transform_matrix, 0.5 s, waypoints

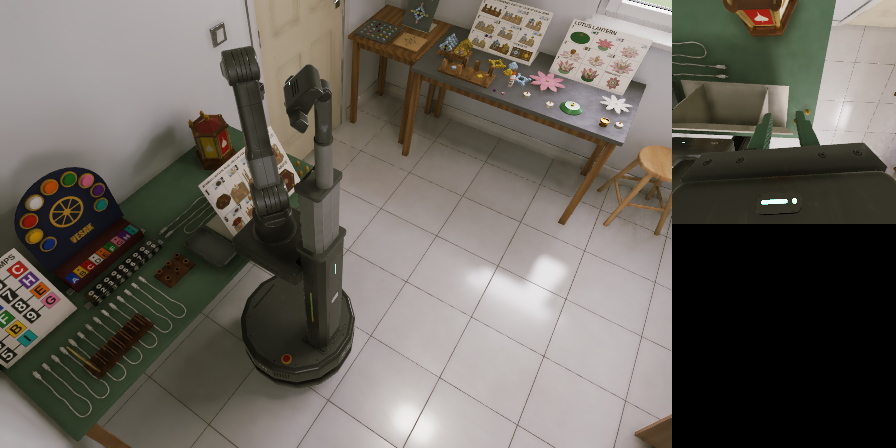R 400 -334 314, 1 0 -100, 13 -99 0, 33. Base. Camera -686 750 1469, 33 -53 -78, -84 -54 1
matrix: 0.991 0.130 0.010 0.400 0.130 -0.992 -0.001 -0.334 0.010 0.002 -1.000 0.314; gripper: 0.033
base: 0.000 0.000 0.000

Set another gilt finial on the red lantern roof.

matrix: 0.985 0.170 0.001 0.238 0.170 -0.985 -0.003 -0.393 0.001 0.003 -1.000 0.319
